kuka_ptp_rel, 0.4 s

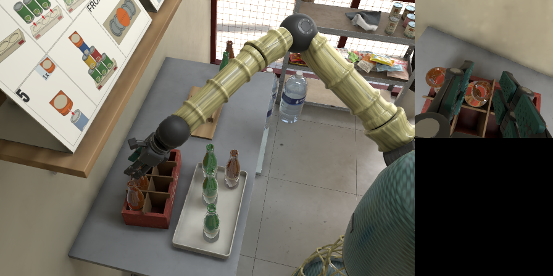R joints 124 19 62 92 -91 -55 65, 884 59 209, 57 12 -81, 19 -98 -1, 42. Torso joints 527. Camera 468 631 1167, 19 -60 -77, -95 -30 0

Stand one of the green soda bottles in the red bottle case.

PTP_REL {A1 1.79, A2 0.45, A3 1.60, A4 0.08, A5 2.15, A6 -2.02, A7 -1.86}
